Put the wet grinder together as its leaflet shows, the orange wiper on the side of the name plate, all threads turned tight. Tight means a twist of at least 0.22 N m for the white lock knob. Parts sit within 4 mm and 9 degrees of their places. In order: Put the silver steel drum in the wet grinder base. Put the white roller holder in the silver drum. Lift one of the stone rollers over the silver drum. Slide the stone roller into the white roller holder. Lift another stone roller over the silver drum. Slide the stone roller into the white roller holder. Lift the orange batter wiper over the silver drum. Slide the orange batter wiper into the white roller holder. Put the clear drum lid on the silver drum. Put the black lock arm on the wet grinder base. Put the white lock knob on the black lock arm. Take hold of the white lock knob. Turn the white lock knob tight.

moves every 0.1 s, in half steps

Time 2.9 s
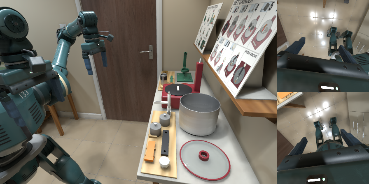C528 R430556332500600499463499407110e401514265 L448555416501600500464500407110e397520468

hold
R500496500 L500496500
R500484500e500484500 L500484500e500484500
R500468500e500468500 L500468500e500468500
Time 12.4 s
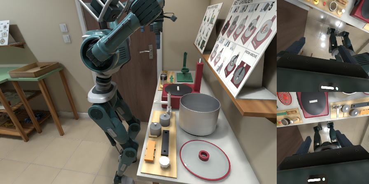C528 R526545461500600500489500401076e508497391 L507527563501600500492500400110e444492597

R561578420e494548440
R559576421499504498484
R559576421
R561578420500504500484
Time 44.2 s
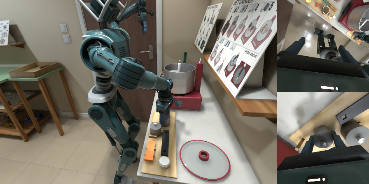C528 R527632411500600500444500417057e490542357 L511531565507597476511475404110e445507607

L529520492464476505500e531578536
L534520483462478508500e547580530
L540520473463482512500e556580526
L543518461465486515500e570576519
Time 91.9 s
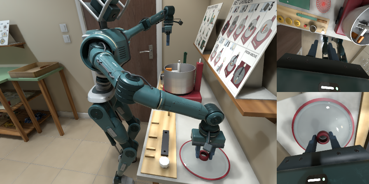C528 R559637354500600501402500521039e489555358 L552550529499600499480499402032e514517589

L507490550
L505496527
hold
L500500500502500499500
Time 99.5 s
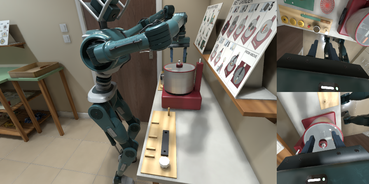C528 R550563452500600500402500522056e518520389 L552549534499600500480500402032e511518592

R446510388
R448520392
R453534394
R459552397e422530421
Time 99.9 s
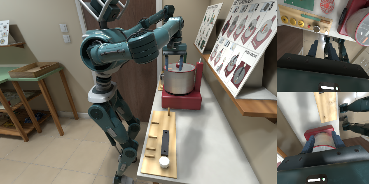C528 R540568429500600500402500522056e503525368 L552549534499600500480500402032e511518592

R463568404
R467578412
R471584416
R473588415
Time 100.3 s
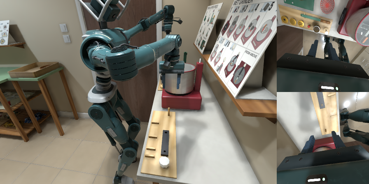C528 R533585410500600500402500522056e486533355 L552549534499600500480500402032e511518592

R473588415
R471588416
R472586418
R472586418
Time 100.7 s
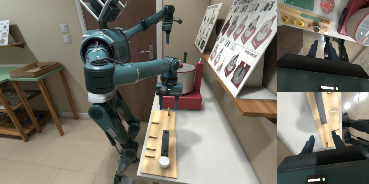C528 R528604392499600501402499522056e470540348 L552549534499600500480500402032e511518592

R473584420
R475580423
R477570431497498499500
R483552448
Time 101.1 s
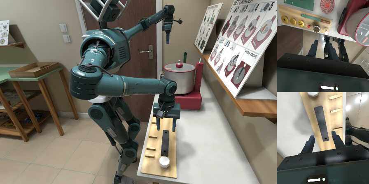C528 R523620377500600500402500521056e459542346 L552549534499600500480500402032e511518592

R487534466
R495518482
hold
hold
hold
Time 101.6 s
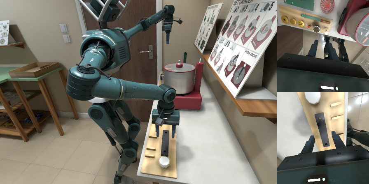C528 R522624373500600500402500521056e457542346 L552549534499600500480500402032e511518592

R501518502501502502500
R501538502
R498550501
R499550498502500499500e519502502
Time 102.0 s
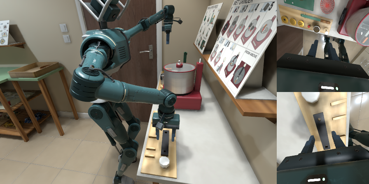C528 R522631374499600500402499522056e460544346 L552549534499600500480500402032e511518592

R500542500e517502503
R502530499
R498518501
hold
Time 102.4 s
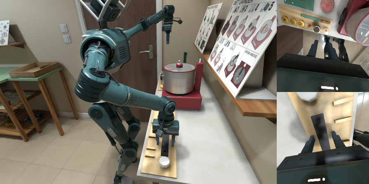C528 R522638374499600501402499522056e463545347 L552549534499600500480500402032e511518592

hold
R500498500500500500460
R500500500500500500460
R500500500500500500460
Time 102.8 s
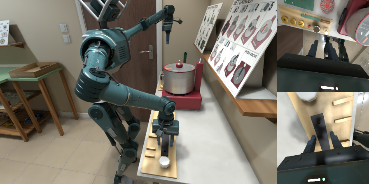C528 R522637374499600501402499522042e463545347 L552549534499600500480500402032e511518592

R500500500500500500460
R500500500500500500467
hold
hold
hold
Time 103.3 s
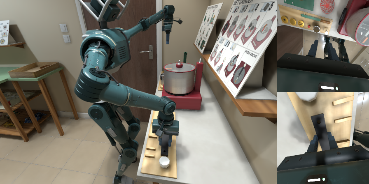C528 R522637374499600501402499522031e463545347 L552549534499600500480500402032e511518592

R500476500
R501448502
R507420510500494500500
R513404521500488500500
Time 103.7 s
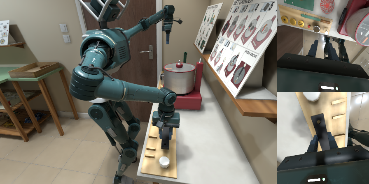C528 R523625375500600501402500519031e460542346 L552549534499600500480500402032e511518592

R522398543500476500500
R531402561500466500500
R536406571500460500500
R537406573500458500500
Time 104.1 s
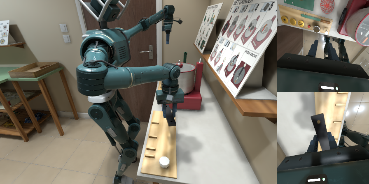C528 R528606386500600501400500498031e465540347 L552549534499600500480500402032e511518592

R535406574500458500500e569476517 Le500500500
R535406574500460500500
R537406573500460500500
R537406573500458500500
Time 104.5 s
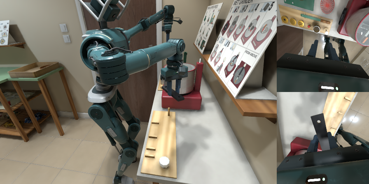C528 R536584403500600500407500463031e479535351 L552549534499600500480500402032e511518592

R537406573500458500500
R538410575500458500500
R545420580500456500500e574456554
R554434585500454500500
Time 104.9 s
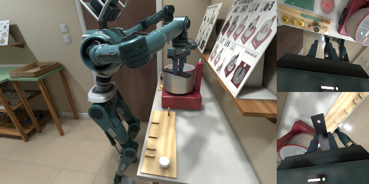C528 R543567417500600499421500439031e496526362 L552549534499600500480500402032e511518592

R566456590500452500500
R572474594502452499500
R577488595502452499500
R576496594501452497500
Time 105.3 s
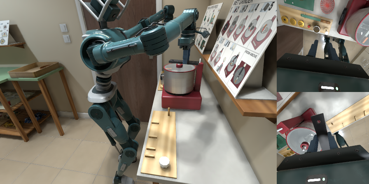C528 R560560440499600500452499412031e513522380 L552549534499600500480500402032e511518592

R573500587499456498500
R566500577499462498500
R549502558501470497500
R535502538501480497500
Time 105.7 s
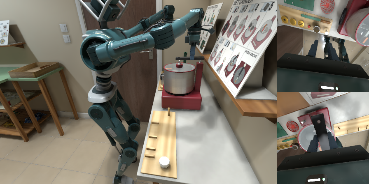C528 R572560455499600500476500403031e523521400 L552549534499600500480500402032e511518592

R520500517502490499500
R506500504
hold
hold
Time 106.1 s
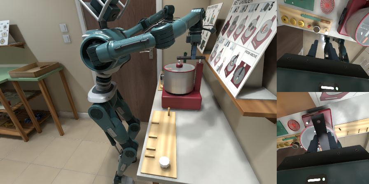C528 R574560456500600500479500402031e524521403 L552549534499600500480500402032e511518592

R505500524
R510500546
R510504546499500498500
R507506532
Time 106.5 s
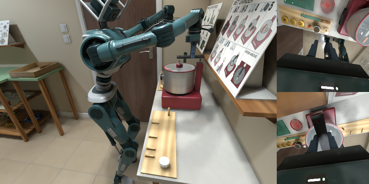C528 R576560464500600500479500402031e525521410 L552549534499600500480500402032e511518592

R504506516
hold
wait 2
R500500500
R500506500
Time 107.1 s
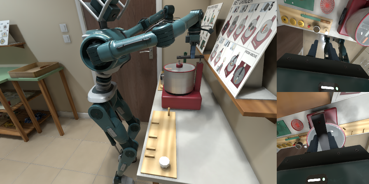C528 R576561466500600500479500402031e525521412 L552549534499600500480500402032e511518592

R498510501
R498512501
R500512500
R498514501501500502500
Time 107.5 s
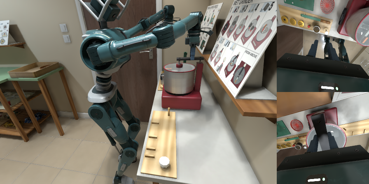C528 R576564466500600500479500402031e526523412 L552549534499600500480500402032e511518592

R498512501
R498510501
R498510501
R498512501
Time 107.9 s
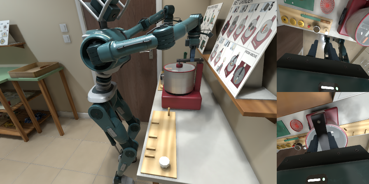C528 R576566466500600500479501402031e526524411 L552549534499600500480500402032e511518592

R498512501
R497512499
R497510499
R498508501
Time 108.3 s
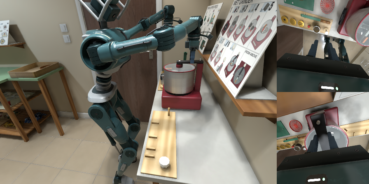C528 R576568466500600501479501402031e526525411 L552549534499600500480500402032e511518592

hold
R500500500
R498498501
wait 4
R498500501500500500523
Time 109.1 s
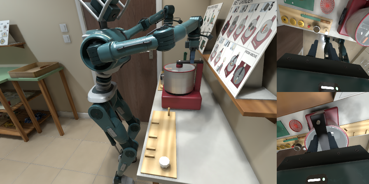C528 R576568466500600500479500402031e526525411 L552549534499600500480500402032e511518592

hold
hold
hold
hold
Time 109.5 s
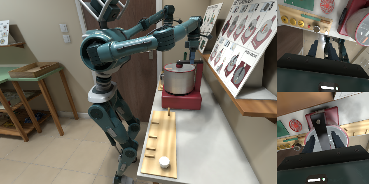C528 R576568466500600500479500402054e526525411 L552549534499600500480500402032e511518592

hold
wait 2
R500472500
R496448496
R471450474500502500500
